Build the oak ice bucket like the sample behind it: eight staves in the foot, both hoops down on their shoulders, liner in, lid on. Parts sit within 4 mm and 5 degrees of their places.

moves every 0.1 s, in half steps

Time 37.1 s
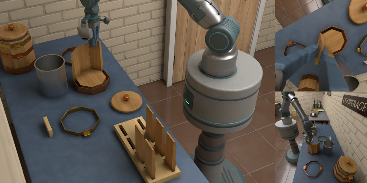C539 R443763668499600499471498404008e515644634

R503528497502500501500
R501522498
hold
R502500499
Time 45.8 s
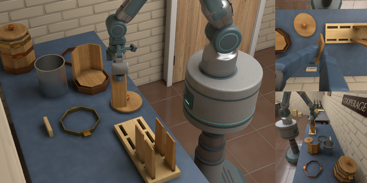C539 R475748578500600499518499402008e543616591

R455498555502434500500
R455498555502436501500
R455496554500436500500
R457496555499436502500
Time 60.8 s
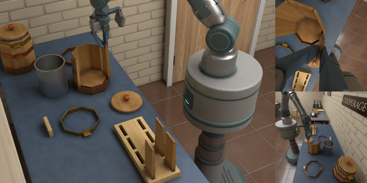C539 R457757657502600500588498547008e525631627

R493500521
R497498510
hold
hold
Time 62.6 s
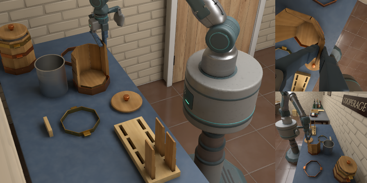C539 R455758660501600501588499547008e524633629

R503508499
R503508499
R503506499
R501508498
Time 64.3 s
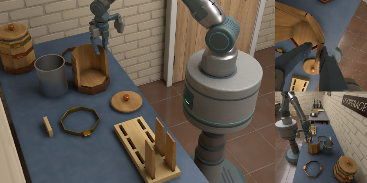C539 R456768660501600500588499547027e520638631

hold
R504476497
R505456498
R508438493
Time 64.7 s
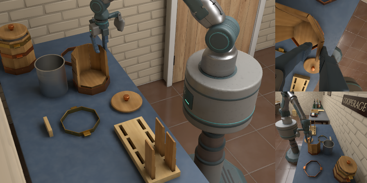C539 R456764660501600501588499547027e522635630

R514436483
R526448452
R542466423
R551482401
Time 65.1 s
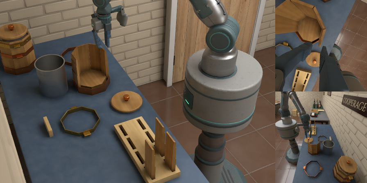C539 R461753651500600501588499547027e529627623

R555494389
R557500385500502500500
R557500385
R558498386497502501500
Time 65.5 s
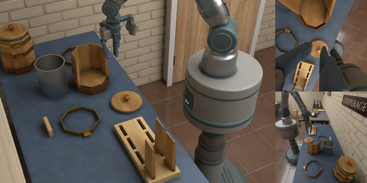C539 R472753628500600502589499546027e537619612

R558498386
R558498386498502499500
R556500385498502499500
R555500384498502499500
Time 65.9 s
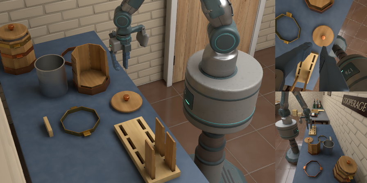C539 R483753603500600501589500545027e545614601

R556500385498502499500
R558498386
R557498386496502498500
R557498385
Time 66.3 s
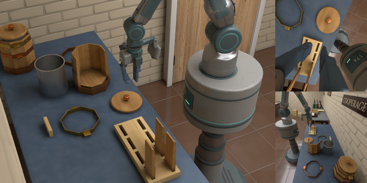C539 R495753579500600501590500544027e552612591

R554500386498502499500
R555500387497502501500
R556500385
R556498387496502498500
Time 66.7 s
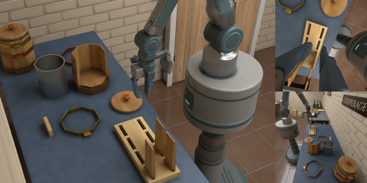C539 R507753555499600501590500543027e557611582

R552500392
R545504404496502498500
R541506418
R533508434
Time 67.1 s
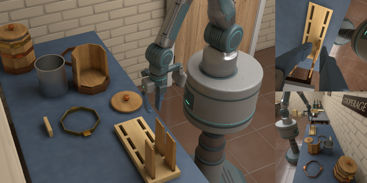C539 R516754534499600501591500542027e559613573

R526510448
R517510464
R512508479
R506502492
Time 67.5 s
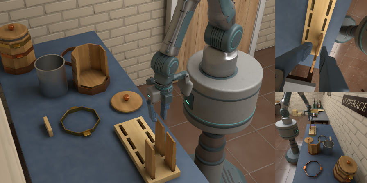C539 R520757525500600500591500542027e559615567

hold
hold
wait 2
R501498503
R500498504
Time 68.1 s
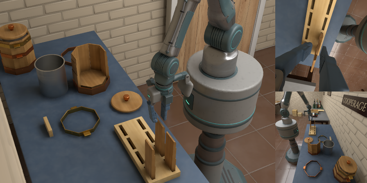C539 R520757525500600500591500542027e559615567

hold
hold
hold
R501514503
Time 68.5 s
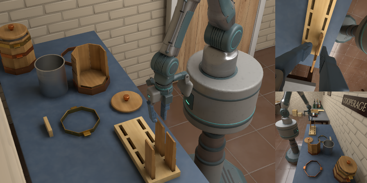C539 R520757525500600500591500542027e559615567

R499530502
R499542502
R499540502
R499532502
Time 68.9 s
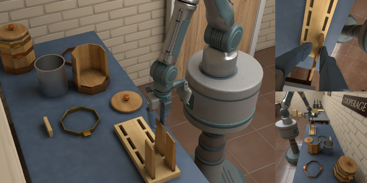C539 R520766525500600500591500542027e554618562

R499522502
hold
hold
hold
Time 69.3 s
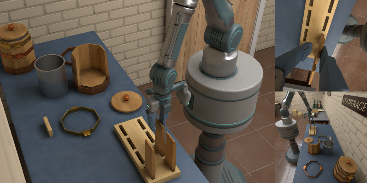C539 R519768525500600500591500542027e552620560

R504498502500502500473
hold
hold
hold
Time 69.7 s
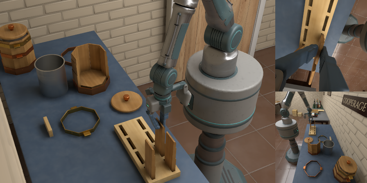C539 R520768525500600500591500541008e552620560

hold
hold
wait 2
R501478503
R500456504
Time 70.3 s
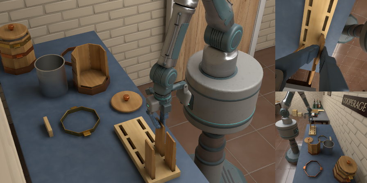C539 R520767525500600500591500541008e553620561

R497432507
R489420515500502500500
R469430534500514500500
R451450555500528500500
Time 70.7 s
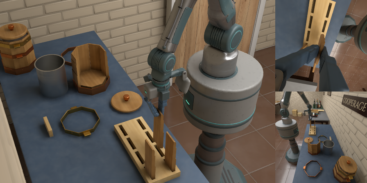C539 R516752529500600500593500537008e559613571

R438474568500542500500
R433488573502554501500
R434498577501562502500
R436498576502562502500
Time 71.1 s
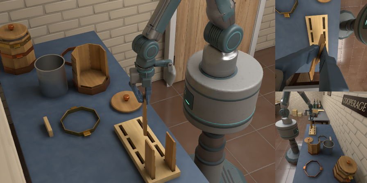C539 R503749543501600500600499501008e555613578

R435498577500562502500
R436498579500562502500
R438498581500564500500
R439498580500564500500
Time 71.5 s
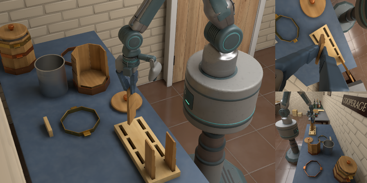C539 R489749560500600499590499456008e549614585

R439498580503562501500
R439498579503562501500
R439498580501562502500
R440500581501562501500
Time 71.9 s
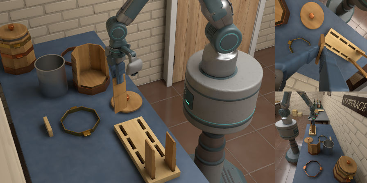C539 R477749575501600499565499424008e542616591

R442500581500562500500
R439502580500562500500
R439502580502562501500
R439504579502562501500
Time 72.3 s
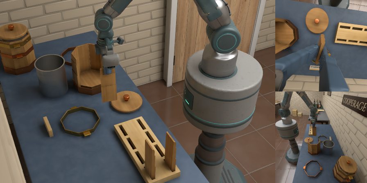C539 R463750594501600498519498402008e534621598

R439508578500562502500
R437512577500560502500
R435514580502546500500
R433516582502530500500
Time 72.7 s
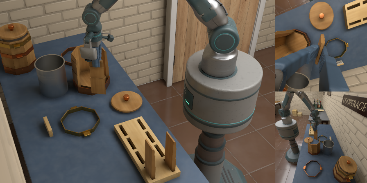C539 R449753611501600498478498403008e524628606

R437516577500516502500
R446512567
R457506552
R467504541
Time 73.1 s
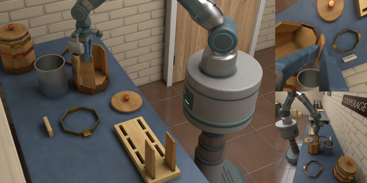C539 R437756627500600498471498404008e515637613

R479502527
R486500517
R493498506
hold
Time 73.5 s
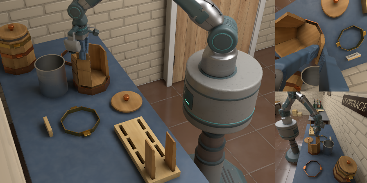C539 R433757631500600498471498404008e513640615

hold
hold
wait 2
R503496497
R505496494
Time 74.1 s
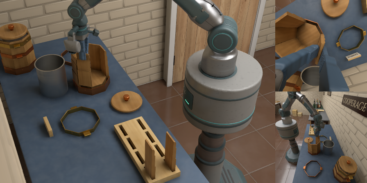C539 R433757631500600498471498404008e513640615

hold
hold
R502496499
hold
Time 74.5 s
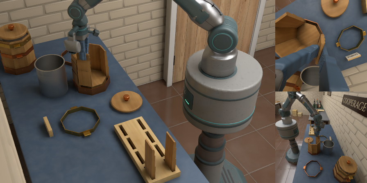C539 R433757631500600498471498404008e513640615

hold
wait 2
R498498501
R495502504
R495506504
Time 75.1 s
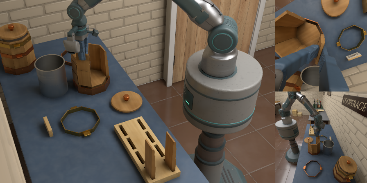C539 R432758631500600498471498404008e512641616

R496508501
R499506498
R501506498
R504506499
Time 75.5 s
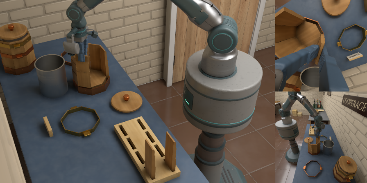C539 R431760631500600498471498404008e511642616

R504510499
R502520499
R501528498
R501528498
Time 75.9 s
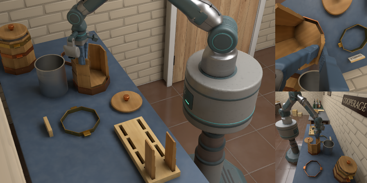C539 R431765631500600498471498404008e509644616

R503520497
R504510499
R504502499
hold
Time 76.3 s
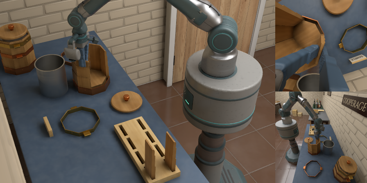C539 R432768631500600498471498404008e508646616

hold
R501498498500500500519
hold
R501496498
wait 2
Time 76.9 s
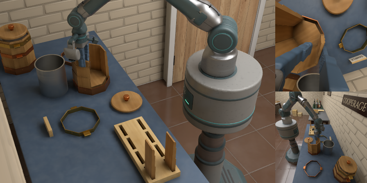C539 R431768631500600498471498404027e508646616

hold
hold
hold
R503476497
R503454495
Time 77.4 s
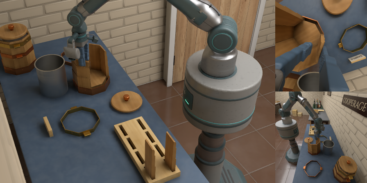C539 R431765631500600498471498404027e509645616

R507436488
R513434475
R530450445502504499500
R546470415502510499500
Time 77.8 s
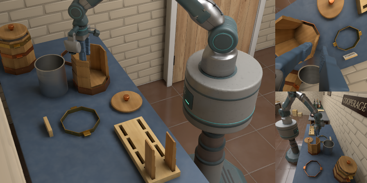C539 R435754623500600499469499405027e515637612

R558486396500516500500
R564494390499520498500
R567498387499522498500
R565498386499522498500
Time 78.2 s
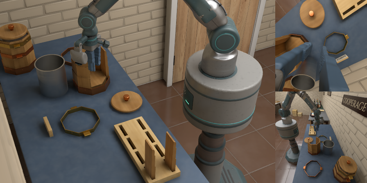C539 R448753600500600499455499411027e523628601

R564498386500524500500
R564498385500524500500
R564498387497524499500
R563498388497524499500
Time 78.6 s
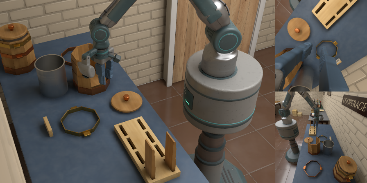C539 R461753575499600500440499420027e531623590

R563498389499524498500
R565498388499522498500
R564498387499522498500
R564498386499524499500
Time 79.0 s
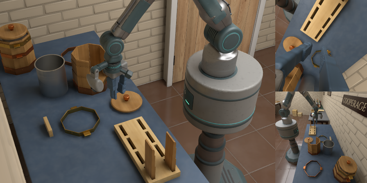C539 R475753551500600500427500432027e537621579

R563498388499524499500
R562498389497524500500
R563498389497524500500
R561498389498522499500
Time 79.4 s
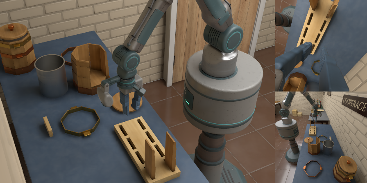C539 R488753527499600500416500446027e543621569

R561498389498522499500
R560500393498520499500
R555502404498516499500
R545504418498510499500
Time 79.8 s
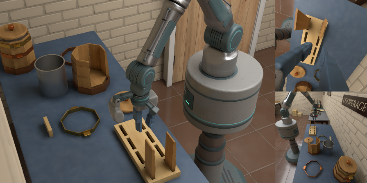C539 R500753505500600501410500457027e548623558

R536508435
R528510449
R520510465498500499500
R512506479
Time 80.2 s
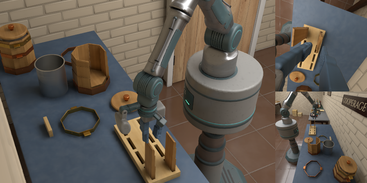C539 R505756495500600501409500458027e550627551

R506502492
hold
hold
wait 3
R502498505
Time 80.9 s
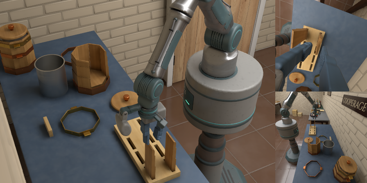C539 R505756494500600500409500458027e550627550

hold
R500496504
R501496503
hold
R503504503
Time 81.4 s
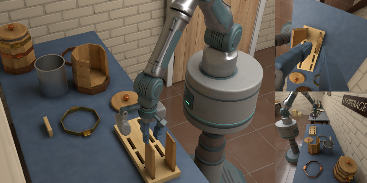C539 R505756494500600500409500458027e550627550

R503520503
R503534503
R504542502
R504540502499502502500
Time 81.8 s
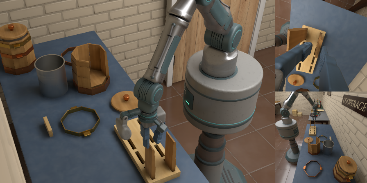C539 R505763495500600500409500458027e547630547

R505532504
R505518504
R503506503500500500500
hold
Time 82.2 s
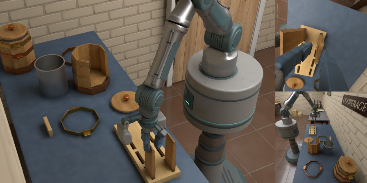C539 R506768495500600500409500459027e546632545

hold
R501496503500500500473
hold
hold
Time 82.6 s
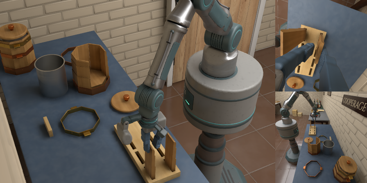C539 R506768495500600500409500459011e546632545

hold
hold
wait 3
R502476501
R501452503
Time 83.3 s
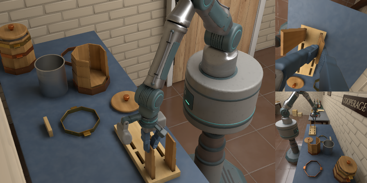C539 R506767495500600501409500459008e547631546

R499426513
R492416527
R480430559500506500500
R467456588500510500500
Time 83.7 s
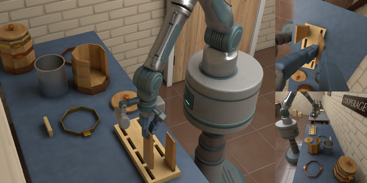C539 R504753498500600500409500459008e551623555

R456478610500516500500
R453492619502520501500
R454498624502520501500
R457498625502520501500
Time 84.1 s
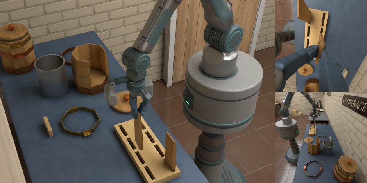C539 R494750525500600500404500473008e549618568

R457496625502522501500
R460498626502522500500
R460498626502522500500
R459498627502522502500
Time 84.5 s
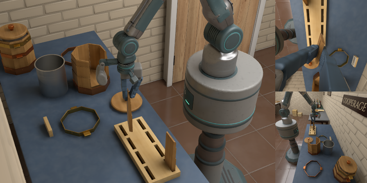C539 R485749551500600500401500488008e546616580

R460498626502522502500
R462498627502522500500
R463498627502522500500
R462500626502520502500
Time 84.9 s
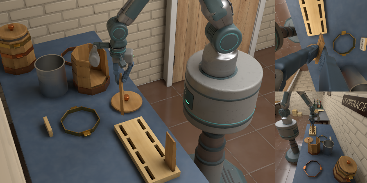C539 R477749578500600499400500505008e543616591

R461500626502520502500
R460502628502522500500
R460506625502522500500
R459510624502520502500
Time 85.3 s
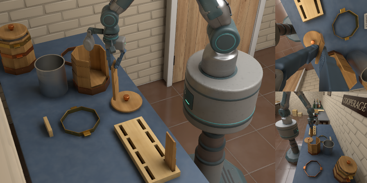C539 R468750605500600499402500520008e537618602

R459516622502516502500
R460518618502512501500
R464518605
R468516590
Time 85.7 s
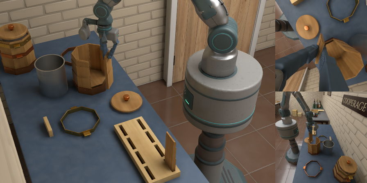C539 R460754630500600499404500529008e530624614

R474512574
R480508558
R487504539
R493500525
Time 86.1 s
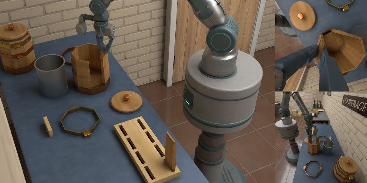C539 R456757642499600500404500529008e525629620

hold
R501498502
hold
hold
hold
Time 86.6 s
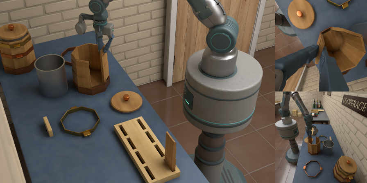C539 R455757645499600500404499529008e525630621

R504496499
R505496496
R505496494
hold
